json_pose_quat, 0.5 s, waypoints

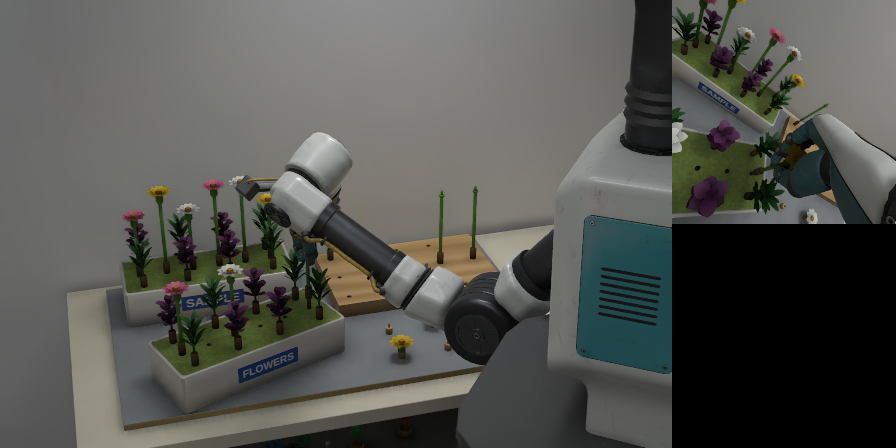R 544 -310 170, -4 -4 -100, 61 -79 1, 0, tips 14 38 123, 24 51 125, 6 50 123, -10 43 56, -22 42 51. Base. Camera -162 1010 989, 40 -80 -46, -90 -43 -2
{"arm": {"position": [0.544, -0.310, 0.170], "rotation": [0.014, 0.947, 0.321, -0.024], "gripper": 0.000, "thumb": [0.014, 0.038, 0.123], "index": [0.024, 0.051, 0.125], "middle": [0.006, 0.050, 0.123], "ring": [-0.010, 0.043, 0.056], "little": [-0.022, 0.042, 0.051]}, "base": [0.000, 0.000, 0.000]}

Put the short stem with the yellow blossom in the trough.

{"arm": {"position": [0.545, -0.311, 0.172], "rotation": [0.016, 0.948, 0.315, -0.026], "gripper": 0.004, "thumb": [0.013, 0.034, 0.124], "index": [0.024, 0.056, 0.125], "middle": [0.006, 0.055, 0.123], "little": [-0.021, 0.041, 0.051]}, "base": [0.000, -0.001, 0.000]}
